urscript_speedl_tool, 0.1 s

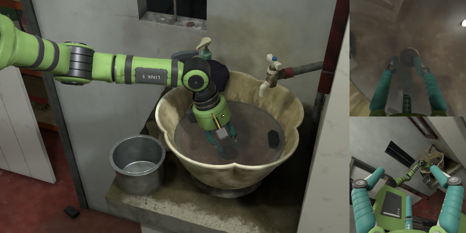R -166 295 217, 38 7 92, 87 32 -38, 102. L 99 839 815, 33 94 -13, -74 17 -65, 36. Camera 912, -3 67 75, 100 4 0

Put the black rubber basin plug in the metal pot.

speedl(in_tool([0.000, 0.000, 0.000, 0.00, 0.00, 0.00]), a=5) # right
rq_move(0) # right
speedl(in_tool([-0.009, 0.007, 0.052, -0.01, -0.02, -0.01]), a=5) # left
rq_move(164) # left
